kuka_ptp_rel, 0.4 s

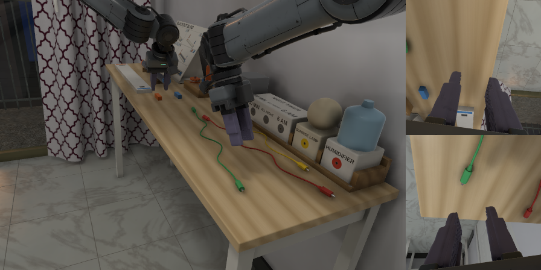R joints 4 29 -78 100 19 -97 144, 180 -154 128, 3 -42 -91, 100 7 0, 32. L joints -9 36 -55 101 42 -76 84, 267 281 127, 19 38 -91, -90 44 0, 32. Torso joints 699. Base. Camera -316 -518 415, 64 63 -43, 72 -69 7

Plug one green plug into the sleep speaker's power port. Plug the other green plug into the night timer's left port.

SET_base({forward 32.5, left 35.7, turn_left -10.00})
